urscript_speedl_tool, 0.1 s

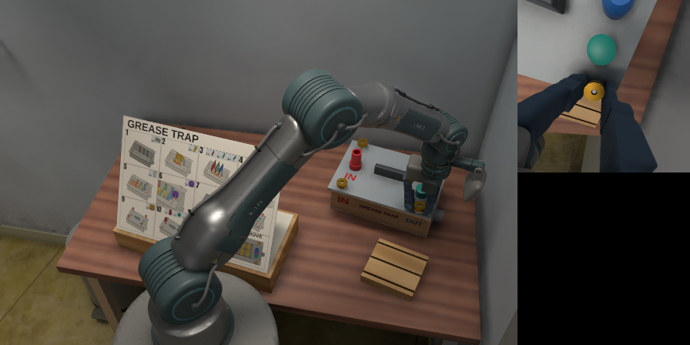R 347 1061 886, 0 100 0, 92 0 -40, 27. Base. Camera 1197, -4 72 69, 100 6 0

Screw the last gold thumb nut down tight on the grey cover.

speedl(in_tool([0.000, 0.000, 0.000, 0.00, 0.00, 0.00]), a=5)
rq_move(137)
set_base([0.000, 0.000, 0.00])
